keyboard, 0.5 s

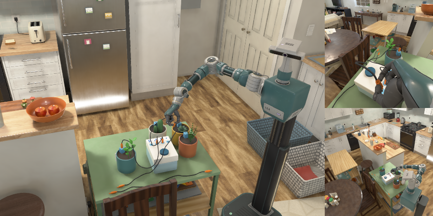R 95 1127 1568, 24 83 -49, -90 0 -44, 2, tips 17 35 107, 19 57 108, 7 46 61, -10 44 55, -22 42 50. Base. Camera 1374, 1 54 84, 100 -2 0

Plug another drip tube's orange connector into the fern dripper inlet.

> a3 r4 w50 k9 q15 l6 x2 middle 0 -1 2 little 0 0 1
